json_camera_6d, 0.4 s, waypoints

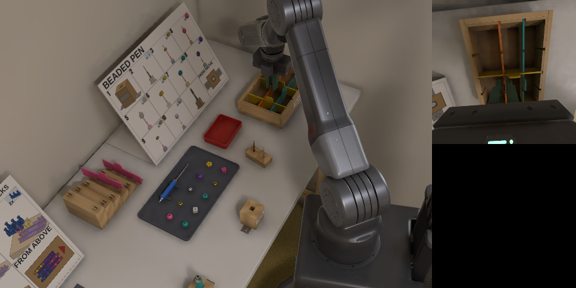R 176 -186 1787, 7 65 76, 86 35 -37, 11. Base. Camera 2069, -6 -65 -76
{"arm": {"position": [0.176, -0.186, 1.787], "rotation": [0.509, -0.677, 0.532, 0.858, 0.351, -0.374], "gripper": 0.011}, "base": [0.000, 0.000, 0.000]}

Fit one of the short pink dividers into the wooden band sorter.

{"arm": {"position": [0.176, -0.190, 1.781], "rotation": [0.509, -0.677, 0.531, 0.858, 0.352, -0.373], "gripper": 0.011}, "base": [0.000, 0.000, 0.000]}
